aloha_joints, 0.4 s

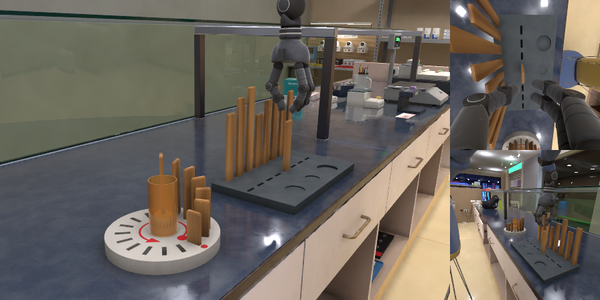R joints 135 41 -129 124 -66 26 -2, 618 -229 225, -5 2 -100, -98 19 5, 22, tips 0 -23 176, 15 22 178, -15 21 178. Torso joints 615. Base. Camera 222 863 423, 46 -84 -28, -87 -49 2
[2.358, 0.711, -2.245, 2.165, -1.150, 0.458, -0.036, 0.14, 0.000, -0.023, 0.176, 0.015, 0.022, 0.178, -0.015, 0.021, 0.178, 0.615, 0.000, 0.000, 0.000]

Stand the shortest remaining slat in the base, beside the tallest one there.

[2.311, 0.750, -2.212, 2.169, -1.197, 0.416, -0.137, 0.14, 0.000, -0.023, 0.176, 0.015, 0.021, 0.178, -0.015, 0.022, 0.178, 0.614, 0.000, 0.000, 0.000]
